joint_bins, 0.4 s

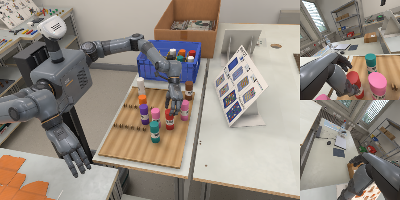R joints 77 119 -58 96 -85 78 -150, 481 -479 1228, -1 1 -100, 87 -49 -1, 96, tips 17 -13 122, 29 106 123, 6 107 125, -18 107 121. L joints 76 56 -67 90 112 -48 -2, 640 42 1037, -18 -30 -93, -66 74 -11, 54, tips 17 -12 124, 27 -82 125, 6 -82 125, -13 -40 66. Torso joints 652. Camera 957 -864 1895, -33 70 -63, 93 36 -8

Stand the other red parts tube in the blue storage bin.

128 128 128 128 128 129 128 255 128 128 128 128 128 128 128 128 128 128 128 128 127 127 121 127 130 135 124 145 128 128 128 128 128 128 128 128 128 128 128 128 127
